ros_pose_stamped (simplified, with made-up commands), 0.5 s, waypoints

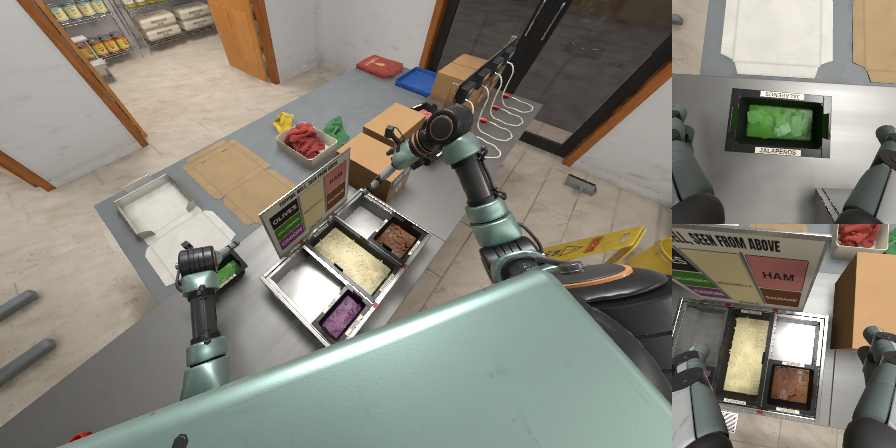R 550 -298 1220, 41 35 -84, 65 -76 0, 126, tips 0 -89 136, 12 88 137, -12 88 138. L 537 276 995, 45 25 -86, 50 -87 1, 126, tips 0 101 126, 12 -101 130, -12 -100 130. Base. Camera 121 -23 1689, 53 -17 -83, -31 -95 0
right_pose: {position: {x: 0.5501, y: -0.2984, z: 1.2200}, orientation: {x: -0.901, y: -0.330, z: -0.265, w: 0.099}}
right_gripper: {position: 0.1261}
right_thumb: {thumb_x: 0.0000, thumb_y: -0.0895, thumb_z: 0.1362}
right_index: {index_x: 0.0115, index_y: 0.0882, index_z: 0.1373}
right_middle: {middle_x: -0.0115, middle_y: 0.0880, middle_z: 0.1377}
left_pose: {position: {x: 0.5370, y: 0.2760, z: 0.9947}, orientation: {x: -0.931, y: -0.251, z: -0.258, w: 0.066}}
left_gripper: {position: 0.1261}
left_thumb: {thumb_x: 0.0000, thumb_y: 0.1014, thumb_z: 0.1260}
left_index: {index_x: 0.0115, index_y: -0.1005, index_z: 0.1298}
left_middle: {middle_x: -0.0115, middle_y: -0.1003, middle_z: 0.1299}
base: {forward: 0.0000, left: 0.0000, turn_left: 0.000}

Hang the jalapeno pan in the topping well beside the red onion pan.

right_pose: {position: {x: 0.5500, y: -0.2982, z: 1.2201}, orientation: {x: -0.901, y: -0.330, z: -0.265, w: 0.100}}
right_thumb: {thumb_x: 0.0000, thumb_y: -0.0897, thumb_z: 0.1361}
right_index: {index_x: 0.0115, index_y: 0.0875, index_z: 0.1380}
right_middle: {middle_x: -0.0115, middle_y: 0.0878, middle_z: 0.1379}
left_pose: {position: {x: 0.5336, y: 0.2788, z: 0.9532}, orientation: {x: -0.933, y: -0.237, z: -0.261, w: 0.067}}
left_thumb: {thumb_x: 0.0000, thumb_y: 0.0861, thumb_z: 0.1375}
left_index: {index_x: 0.0115, index_y: -0.0886, index_z: 0.1367}
left_middle: {middle_x: -0.0115, middle_y: -0.0885, middle_z: 0.1368}
base: {forward: 0.0000, left: -0.0001, turn_left: 0.000}
